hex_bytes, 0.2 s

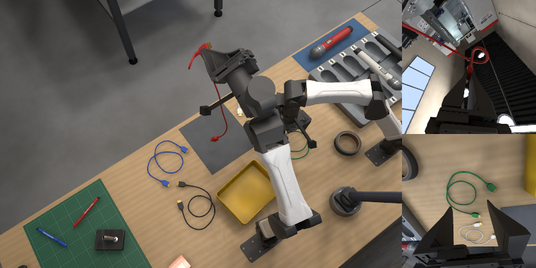R 292 1140 526, 9 100 2, -82 8 -57, 75. L -19 668 538, -44 -23 87, -51 -73 -45, 9. Camera 2045, -4 90 43, 100 4 0

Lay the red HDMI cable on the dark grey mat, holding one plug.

800800800800800800000800800800800800800FFF
